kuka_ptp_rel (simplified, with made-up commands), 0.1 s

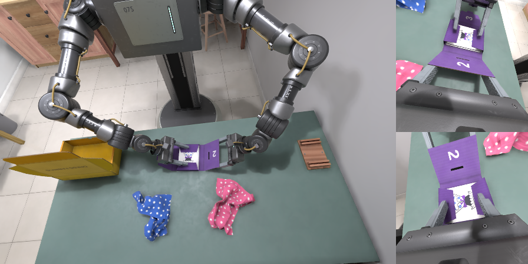R joints 71 17 -106 85 -21 3 -115, 518 62 30, 5 75 -66, 100 -6 0, 71. L joints 77 45 -111 84 -28 32 -137, 528 210 45, -5 -74 -67, -100 6 0, 99. Torso joints 652. Camera 819 200 813, -47 -9 -88, 3 99 -11

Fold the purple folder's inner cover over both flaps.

R: PTP_REL {A1 0.01, A2 0.01, A3 0.00, A4 0.07, A5 0.00, A6 -0.06, A7 0.01}
R: GRIP(71.3)
L: PTP_REL {A1 0.38, A2 -0.64, A3 0.04, A4 1.14, A5 -0.56, A6 -2.13, A7 0.94}
L: GRIP(102.3)
